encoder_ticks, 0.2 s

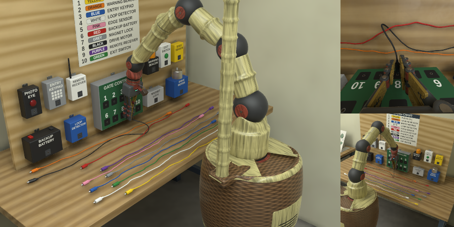R joints -10 25 27 86 1 32 -3, 681 123 850, 18 4 -98, -21 98 1, 12. Torso joints 163. Base. Camera -887 1087 1733, 71 -55 -43, -61 -79 0
1930,2332,2352,3024,2062,2408,2017,12,163,0,0,2048

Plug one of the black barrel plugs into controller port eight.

1930,2340,2349,3014,2062,2413,2016,0,163,0,0,2048
